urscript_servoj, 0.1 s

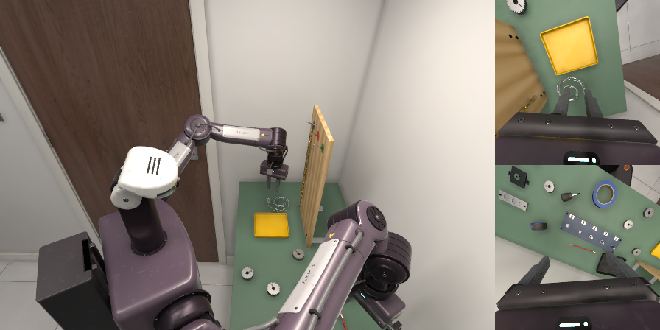R joints -3 144 21 105 -84 55 121, 400 -332 341, 0 0 -100, 0 100 0, 110. L joints 123 27 -135 71 -74 36 165, 593 272 159, -1 0 -100, -61 79 0, 28. Torso joints 647. Base. Camera 62 -454 948, 39 70 -60, 87 -49 0
servoj([-0.0514, 2.5163, 0.3719, 1.8399, -1.4657, 0.9686, 2.1132]) # right
rq_move(0) # right
servoj([2.1436, 0.4769, -2.3495, 1.2314, -1.2849, 0.6356, 2.8757]) # left
rq_move(190) # left
set_torso([0.647])
set_base([0.000, 0.000, 0.0000])

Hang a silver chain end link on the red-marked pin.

servoj([-0.0508, 2.5178, 0.3714, 1.8386, -1.4676, 0.9703, 2.1110]) # right
servoj([2.0142, 0.5090, -2.3095, 1.1125, -1.2749, 0.5603, 2.9156]) # left
